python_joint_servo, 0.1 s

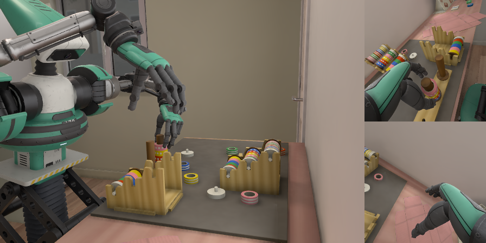R joints 120 50 -82 99 -100 88 -132, 553 -184 1159, 0 0 -100, 100 0 0, 96, tips 15 -12 123, 21 106 124, 4 106 125, -13 107 122, -28 104 102. L joints 95 94 -86 137 103 -51 9, 360 191 966, -18 -25 -95, -81 59 0, 65, tips 15 -6 124, 24 -87 125, 6 -87 125, -10 -41 62, -22 -40 56. Torso joints 227. Base. Camera 878 -763 1260, -41 89 -20, 91 41 -4
right.servo_j([2.090, 0.866, -1.430, 1.721, -1.752, 1.531, -2.296])
right.gripper.move(0.096)
right.move_thumb(0.015, -0.012, 0.123)
right.move_index(0.021, 0.106, 0.124)
right.move_middle(0.004, 0.106, 0.125)
right.move_ring(-0.013, 0.107, 0.122)
right.move_little(-0.028, 0.104, 0.102)
left.servo_j([1.659, 1.647, -1.503, 2.398, 1.799, -0.897, 0.149])
left.gripper.move(0.065)
left.move_thumb(0.015, -0.006, 0.124)
left.move_index(0.024, -0.087, 0.125)
left.move_middle(0.006, -0.087, 0.125)
left.move_ring(-0.010, -0.041, 0.062)
left.move_little(-0.022, -0.040, 0.056)
torso.move(0.227)
base.move(0.000, 0.000, 0.000)

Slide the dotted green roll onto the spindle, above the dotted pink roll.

right.servo_j([2.090, 0.865, -1.430, 1.720, -1.752, 1.531, -2.295])
left.servo_j([1.660, 1.671, -1.483, 2.343, 1.793, -0.906, 0.184])
left.gripper.move(0.064)
left.move_thumb(0.015, -0.007, 0.124)
left.move_index(0.024, -0.086, 0.125)
left.move_ring(-0.010, -0.041, 0.064)
left.move_little(-0.022, -0.040, 0.058)
